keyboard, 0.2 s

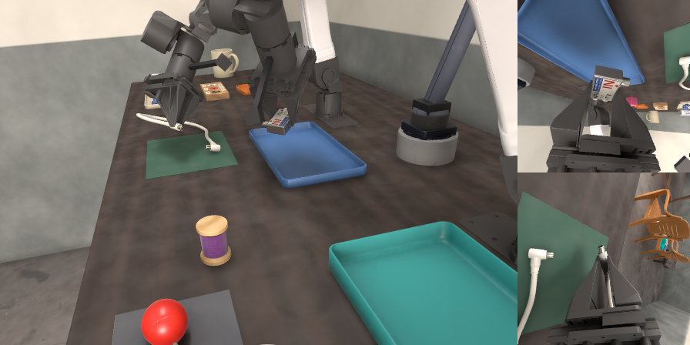R -169 220 683, -30 67 -68, -45 -72 -52, 12. L 30 210 645, 23 83 51, -88 -5 47, 34. Camera 1037, -3 44 90, 100 6 0

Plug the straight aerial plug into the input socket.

R> d11 r4 w4 k2 q4 j7 x10 L> a41 f5 i4 e3 j1 x10
